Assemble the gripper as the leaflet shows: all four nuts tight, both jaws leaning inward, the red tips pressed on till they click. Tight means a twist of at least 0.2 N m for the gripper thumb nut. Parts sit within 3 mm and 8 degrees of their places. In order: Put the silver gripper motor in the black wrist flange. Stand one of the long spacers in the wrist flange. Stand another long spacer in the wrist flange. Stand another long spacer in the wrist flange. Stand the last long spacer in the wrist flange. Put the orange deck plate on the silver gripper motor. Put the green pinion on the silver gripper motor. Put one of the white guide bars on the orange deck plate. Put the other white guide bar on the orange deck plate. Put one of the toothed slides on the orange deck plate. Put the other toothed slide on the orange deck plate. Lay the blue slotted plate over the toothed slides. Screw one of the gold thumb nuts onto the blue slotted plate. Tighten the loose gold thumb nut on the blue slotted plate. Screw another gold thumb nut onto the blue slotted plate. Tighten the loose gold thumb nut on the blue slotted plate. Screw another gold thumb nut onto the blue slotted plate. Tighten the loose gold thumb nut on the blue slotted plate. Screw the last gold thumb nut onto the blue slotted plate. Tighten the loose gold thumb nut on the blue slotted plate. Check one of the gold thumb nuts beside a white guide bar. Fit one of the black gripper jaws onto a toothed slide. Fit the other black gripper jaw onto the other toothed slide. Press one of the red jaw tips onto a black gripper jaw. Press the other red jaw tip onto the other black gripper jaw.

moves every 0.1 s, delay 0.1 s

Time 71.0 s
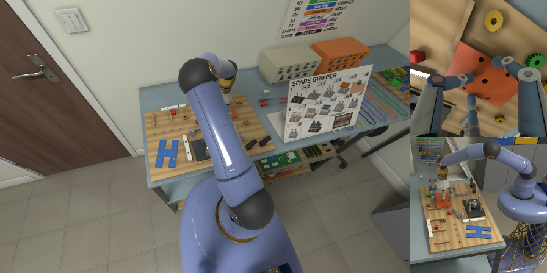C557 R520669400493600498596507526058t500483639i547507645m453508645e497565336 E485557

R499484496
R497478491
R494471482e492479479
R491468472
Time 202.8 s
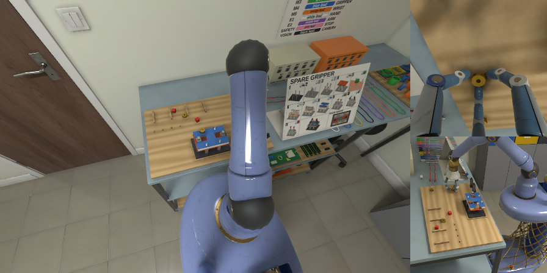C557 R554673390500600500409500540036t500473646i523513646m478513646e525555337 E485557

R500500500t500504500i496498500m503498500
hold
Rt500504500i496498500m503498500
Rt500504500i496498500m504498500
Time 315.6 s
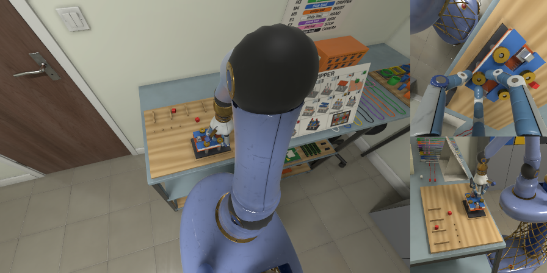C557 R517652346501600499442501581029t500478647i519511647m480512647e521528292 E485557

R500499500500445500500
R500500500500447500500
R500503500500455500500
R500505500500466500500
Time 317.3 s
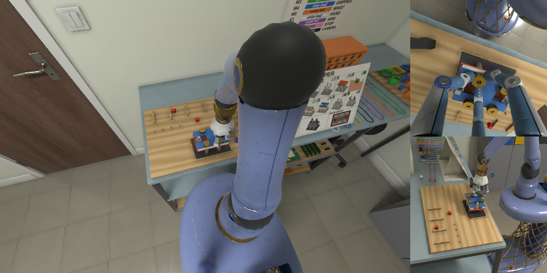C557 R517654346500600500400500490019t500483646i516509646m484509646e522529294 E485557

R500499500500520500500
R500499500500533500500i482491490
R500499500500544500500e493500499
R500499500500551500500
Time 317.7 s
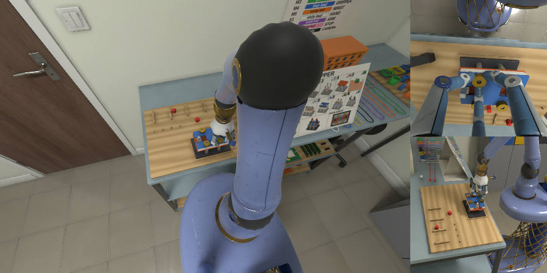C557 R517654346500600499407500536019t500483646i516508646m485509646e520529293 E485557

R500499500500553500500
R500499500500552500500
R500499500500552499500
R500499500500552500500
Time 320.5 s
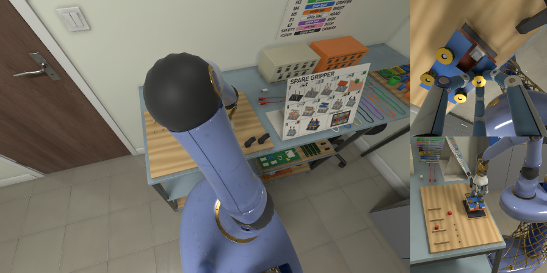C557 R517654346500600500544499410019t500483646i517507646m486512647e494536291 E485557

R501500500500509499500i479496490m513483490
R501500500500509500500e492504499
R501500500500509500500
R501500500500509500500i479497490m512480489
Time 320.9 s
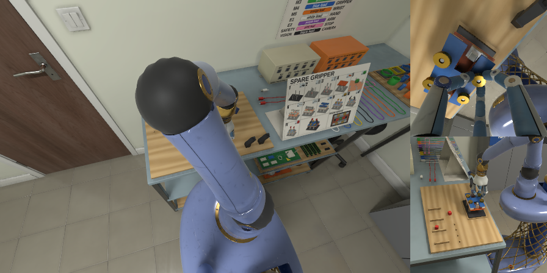C557 R518653346501600499532499405020t500483646i516507646m487513646e491537291 E485557

R501500500501509500500
R501500500501509500500t501514494i478498490m510478489
R500500500500509499500
R500500500500510499500t501514493m509476489
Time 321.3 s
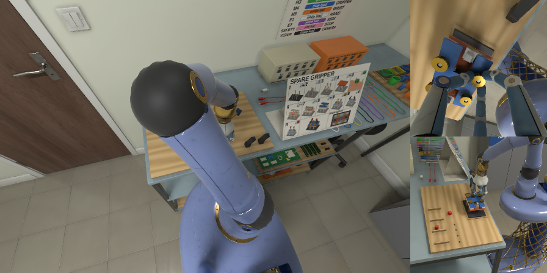C557 R518653346501600500520499402019t500483646i515508646m486511646e489538291 E485557

R500500500500510500500
R500500500500507500500
Rt501514494m514486490
Rt501513494m517495492
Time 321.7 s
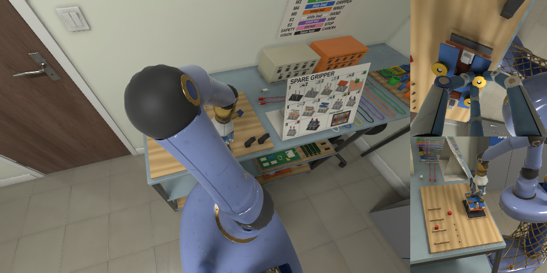C557 R518653347501600500511500401018t500484646i515509646m483496643e488539291 E485557

Rt501513494i480495490m516504495
hold
R500500497500503501500t501512494i480493489m517505495
R501500497500506500500
R501500497499508500500t501511494i480492489m518506494
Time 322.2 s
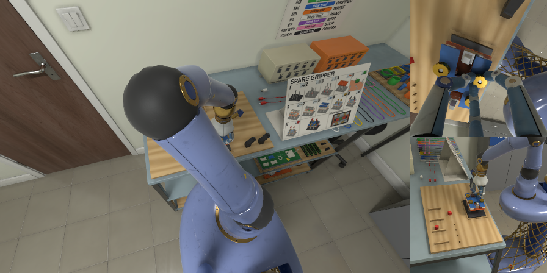C557 R517653347501600500508500400017t500485646i516509646m483498644e487540290 E485557

R501500497499509500500
R501500497500509500500t501511495i479492489m519506494
R501500497500509500500
R501500497500509500500t501510495m520506493
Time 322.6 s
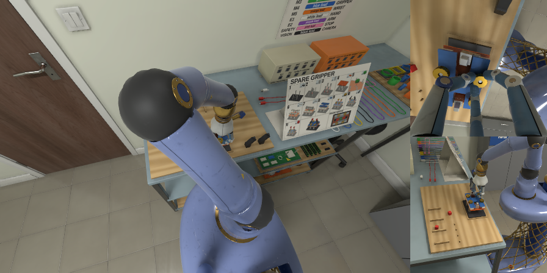C557 R518653347501600500495500400017t500485646i518508646m484501645e485541291 E485557

R501500497500509500500
R501500496499508500500
R501500497499508500500t501509495m521505492
R501500497500509500500
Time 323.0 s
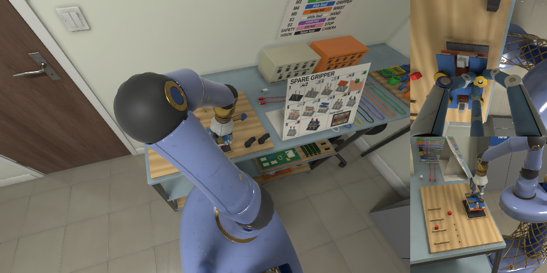C557 R518653347501600500482500402017t500486646i518506646m484503645e483543291 E485557

R501500496500509500500t501508496
R501500496499509500500
R501500496499509500500t501508496i476495488
R501500497499509500500
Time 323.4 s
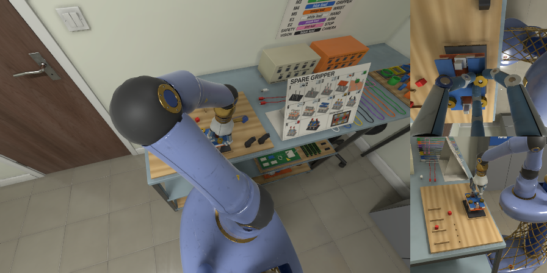C557 R518653347501600500468500405017t500486645i519505646m484505645e481544291 E485557

R501500496499508500500e490507500
R501500496500508500500t501507497i475498488m520501492e487510499
R501500496500509500500e487511499
R500500496499509500500e487511500
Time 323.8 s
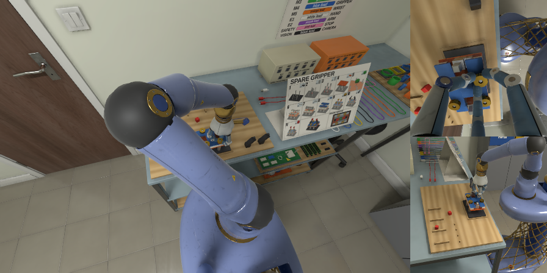C557 R518653347501600501456501410018t500486646i519505646m485507646e476548291 E485557

R500500497499509500500t501507497i474500488m520499491e488511500
R500500497499509500500t501507497m520498491e488511501
R499500497499508500500t501506497i474501488e488512501
R499500497499508500500t501506497i474502488m520496491
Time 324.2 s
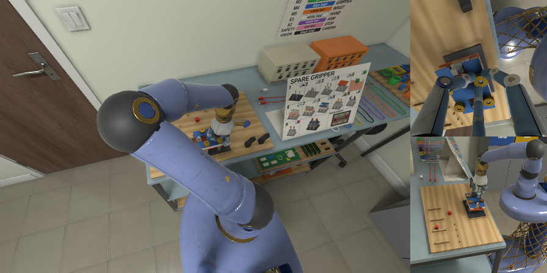C557 R518653347500600500444500417018t500486646i518504646m484509646e471553292 E485557

R499500497500509500500t501506497e490510499
R499500496499509499500t501506497m519495491e484517500
R499500496499509499500t501506497e478528503
R499501497499507500500t501506497e480527503
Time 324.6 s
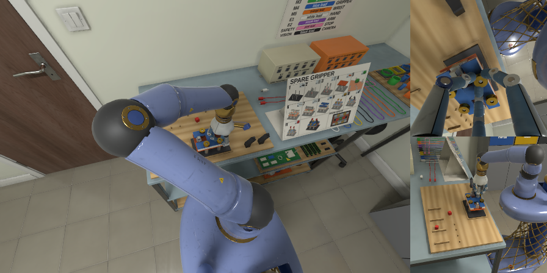C557 R518653347501600500434501425018t500486646i518503646m484510646e465560292 E485557

Rt501506497i474504489m519494490
R498500497t501506497
Rt501506497
Rt501506497m519493491
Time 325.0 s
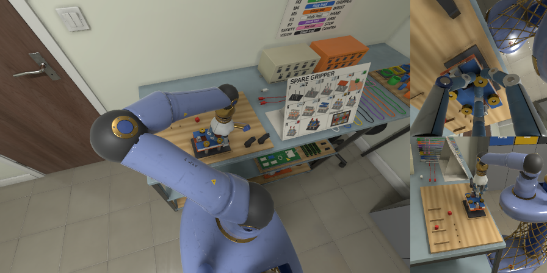C557 R518653347501600500430501428018t500485645i518502646m484510646e463563293 E485557

Rt501503499i487501495m510496496
Rt500501500i499500500m501500500
Rt500499500i501501500m499501500
Rt500499499i501503500m499502500
Rt500499499i501503500m498502500
Rt500499499i501503500m498502500
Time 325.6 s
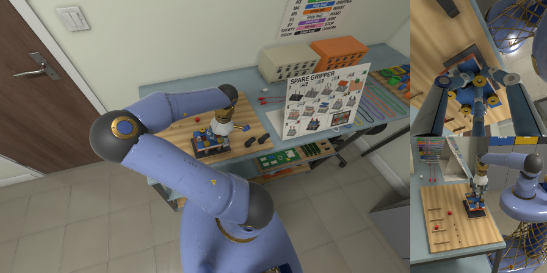C557 R518653347501600500430501428023t500482646i520502646m483510646e463563293 E485557

R500500499500500500500t500499499i502502500m498501500
Ri501501500m499500500
R500499500
R500496500m501500500e497503499
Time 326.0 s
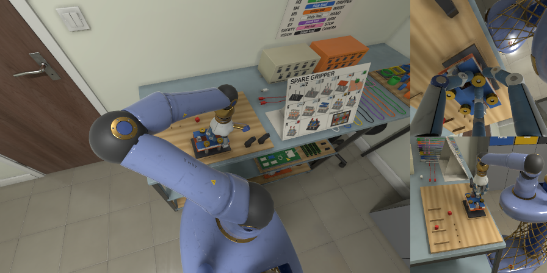C557 R518653346501600500430501428027t500480645i522504646m481511646e463563293 E485557

R500491500t500501500e495506499
R500487500e495507498
R500487500t500499500i500501500e497505498
R500491500t500498501i499504500m499500500e498503499
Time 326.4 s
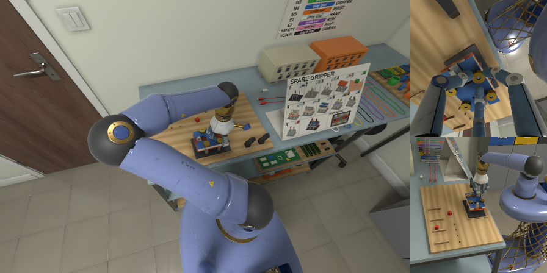C557 R518649346501600500430501428026t500481645i522504646m482512646e461566292 E485557

R500495500t500497501i498505500e499502500
R500497500i499505501e500501500
Re500501501
Ri500502500
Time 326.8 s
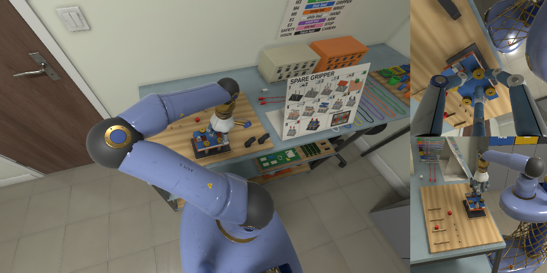C557 R518647346501600500430501428028t500478646i520510646m481512646e460566291 E485557

hold
hold
R500497501500497500500
R500496502500493500500
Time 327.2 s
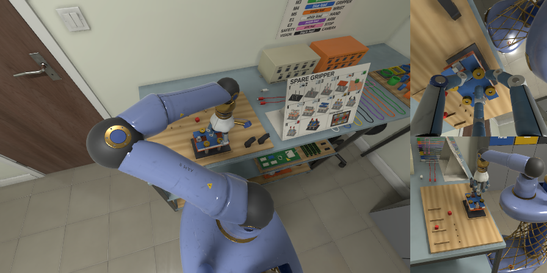C557 R518647347501600500432500427029t500478646i520511646m481512646e460566291 E485557

R499497504500487500500
R498498506500480500500
R498499508500473500500
R498500509500468500500
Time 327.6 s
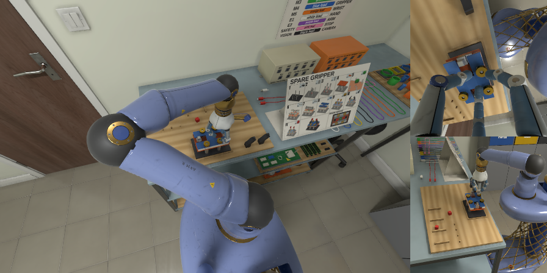C557 R517646349501600499456500410029t500478646i520511646m481512646e463562292 E485557

R498500510501464500500
R498500510501463500500
R497499510500463500500
R497499511500462500500
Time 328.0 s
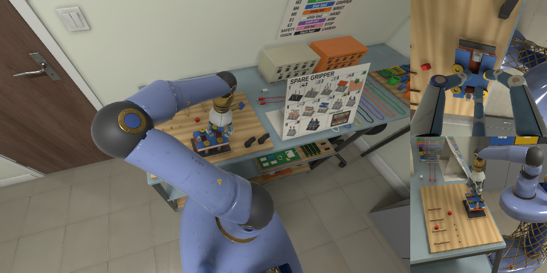C557 R516646353501600500510500401029t500478646i520511646m481512646e469555293 E485557

R497500511500463501500
R498500510500463501500e514488504
R498499510501463500500
R497499511501463500500
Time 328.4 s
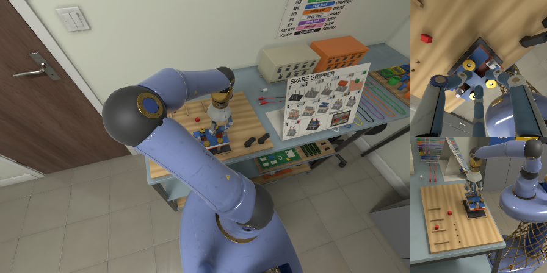C557 R514646358501600500563499422029t500478646i520511646m481512646e476549295 E485557

R497500510500464500500
R498500510500465500500
R498501508501471500500
R498502506500478501500
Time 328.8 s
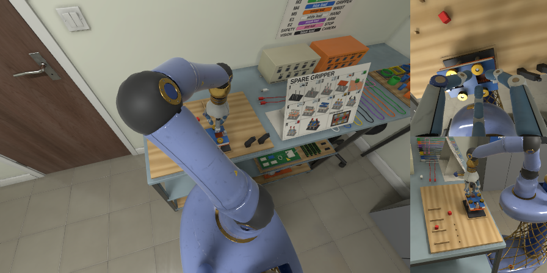C557 R513646362501600500593499462029t500478646i520511646m481512646e482545297 E485557

R499502504500485500500
R499501503500491500500
R500501501
R500501500500499500500
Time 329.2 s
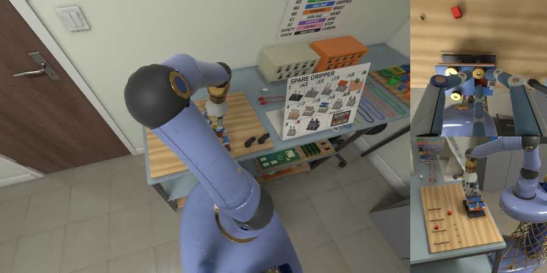C557 R513647364501600500598499478029t500478646i520511646m481512646e484544299 E485557

R500500500
hold
hold
hold
R500503500501500500500
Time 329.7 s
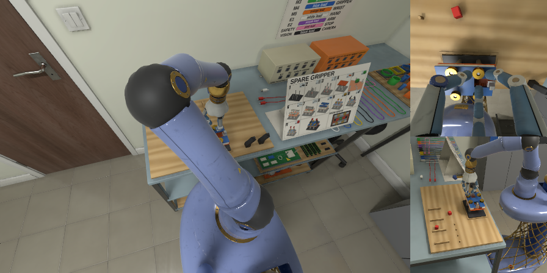C557 R513647364501600500598499478029t500478646i520511646m481512646e484544299 E485557

R500507500
R500510500
R500512500e495505506
R500511500e496505506
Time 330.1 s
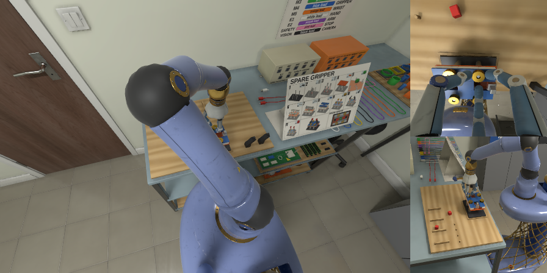C557 R513651364501600500598499478029t500478646i520511646m481512646e483546300 E485557

R500509499e498503504
Re499502502
R500501500
hold
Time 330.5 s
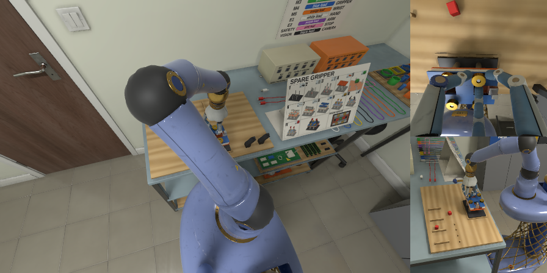C557 R513654363501600500598499478029t500478646i520511646m481512646e482547302 E485557

hold
Rt500502500i498499500m501499500
Rt500504500i496498500m503498500
Rt500504500
Rt500504500i496498500m503498500
Rt500499500i500501500m504498500
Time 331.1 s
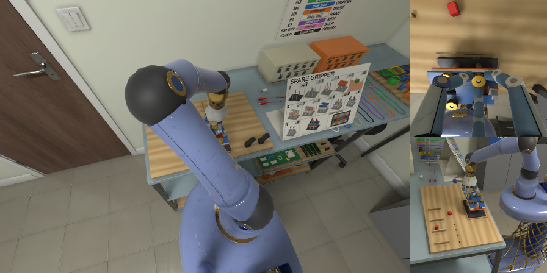C557 R513654364501600500598499478023t500480647i517510647m484510647e482547302 E485557

Rt500502499i497499499m502498499
Rt500508497i491495496m508495496
Rt500511495i487492493m512493493
hold
R500499500500503500500t500509496
R500499500500507500500
R500499500500509501500
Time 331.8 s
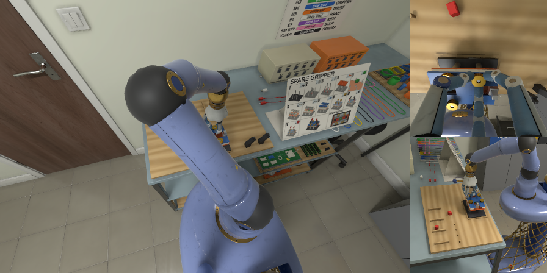C557 R513654363501600500597499475020t500482646i516509646m485509646e481547302 E485557

R500499500500509501500
R500499500500508500500
R500499500500508500500t500510495i486494493m511491493
R500499500500509500500t500512495i484493492m512489493
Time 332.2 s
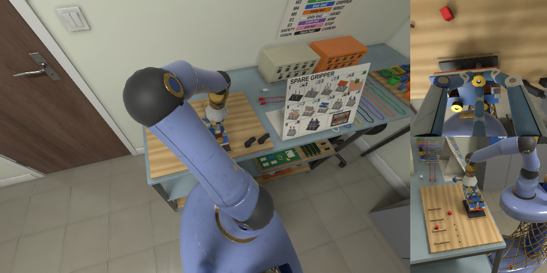C557 R513654363500600500593500463020t500482646i517508646m486510646e481548302 E485557

R500499500500509500500t500513494i482492491m513488492
R500499500500509500500
R501499501500509500500m512487492
R501499500500509500500i481494491
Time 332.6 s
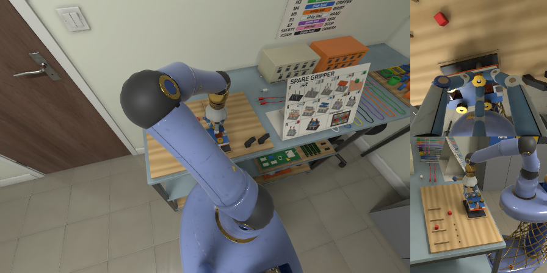C557 R513654363500600501587500450019t500483646i517507646m487511646e479549302 E485557

R500499500500509500500
R500500500500509500500i481497491m511485491
R500500500500509500500
R500499500500509500500i480498491m510483491
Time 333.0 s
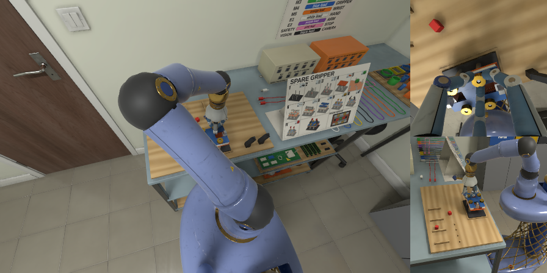C557 R513654364500600501580500439019t500483646i517506646m487512646e478551302 E485557

R500499500500509500500
R500499500500509500500
R500499500500509500500i480500491m509481491e493506500
R500499500500510500500
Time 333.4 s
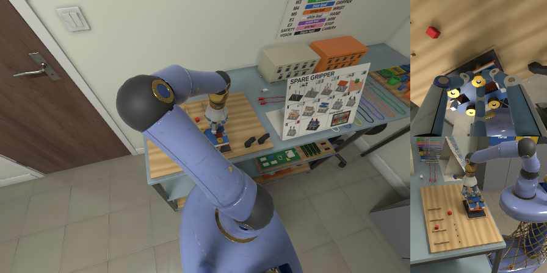C557 R513654364500600501571500430019t500483646i517505646m487513646e476552302 E485557

R500499499500510500500t501513494i479502491m509479491
R500500499500509500500
R500500499500509500500
R500499499500509500500t501512494i478504491m511481490
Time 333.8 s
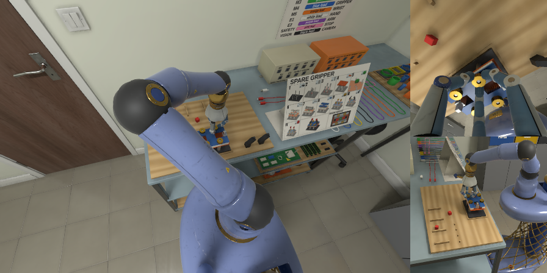C557 R513654364500600501561501421019t500483646i517504646m485511646e474554302 E485557

R500499499500510500500
R500500499500510500500
R499500500499509500500t501513494m510480490
R499500500500509500500i483496491
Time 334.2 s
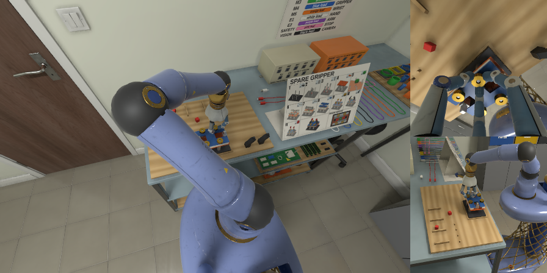C557 R513654364500600501550501413019t500482646i512513645m485508646e473555302 E485557

R500500500500509500500i485492491m512487491
R500499499500509500500t501512494i484490491m514496494
R501499499500509500500i483489490m513504497
R501500499500506500500i484489491m513505497
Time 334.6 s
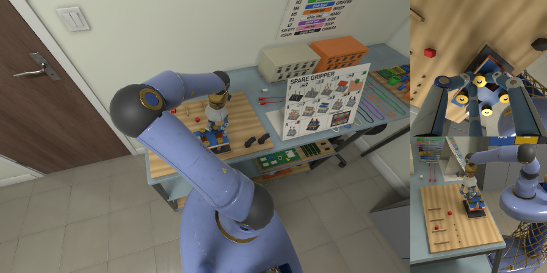C557 R512654364501600501538501408018t500484646i514513646m484497643e472557302 E485557

Ri483489490m514505496
hold
Ri483487490m515506495
Rt500509496i487490493m510501497
Rt500503499i495497498m504501499
Rt500499500i500501500m499500500
Rt500499500i501501500m499501500
Rt500499500i501501500m499502500
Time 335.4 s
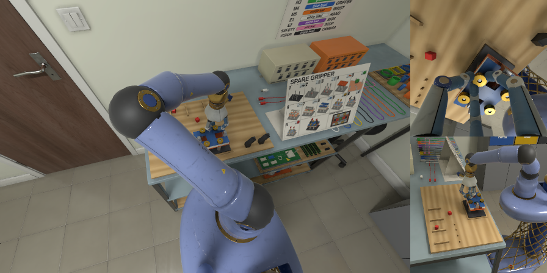C557 R512654364501600501535501406022t500482646i517513646m482498644e471557302 E485557

Rt500498499i502501500m498503500
hold
Ri502502500
R501499500
R500497500
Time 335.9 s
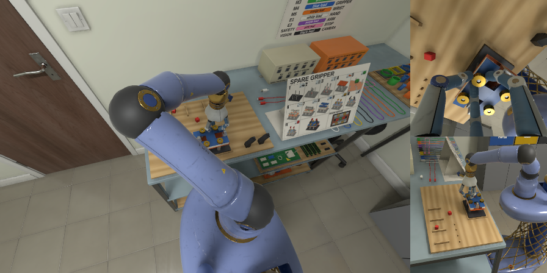C557 R513654364501600501535500406026t500480645i519514646m480501644e471557302 E485557

R500494500i499500500m501500500
R500489500i499499500
R500486500m500501500
R500488500t500499501i500498500m500505501
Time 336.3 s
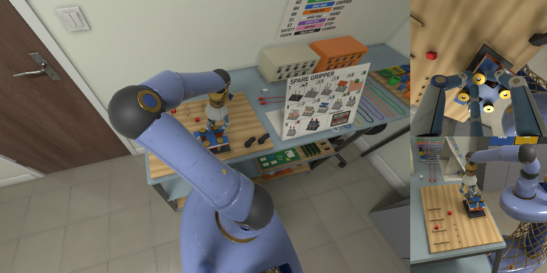C557 R513650364501600501535501406026t500480645i518514646m481501644e472555300 E485557

R500493500t500498501i501498500m499507502
R500496500m499507502
Rm499505501
Rm500503501
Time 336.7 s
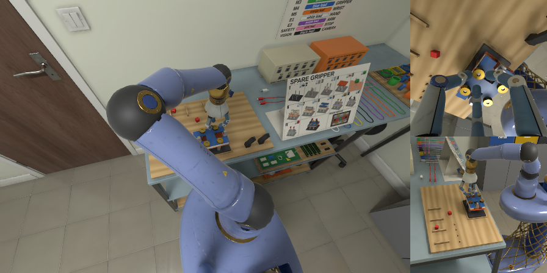C557 R512647364501600501535501406028t500478646i519512646m480508646e472554299 E485557

hold
Rm500501500
Rm500501500
R501499500t500496500i503501500m497502500
R503498499500497500500t500494500i505502500m496503500
R506498498500494500500
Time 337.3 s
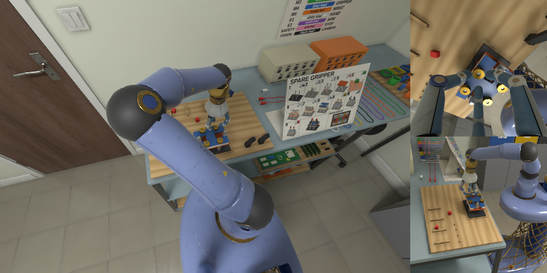C557 R513647363501600501537500407034t500474646i521513646m478512646e473554299 E485557

R512498497500488500500m498502500
R518499495500481500500e513490504
R524500493500474500500e519487505
R529500492500469500500
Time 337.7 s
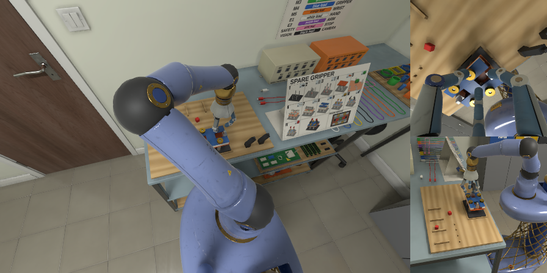C557 R520646361500600501561501420039t500472646i524514646m476514646e479549300 E485557

R533500491500466500500
R534499491500464500500
R535499490500463499500
R534500490500463499500
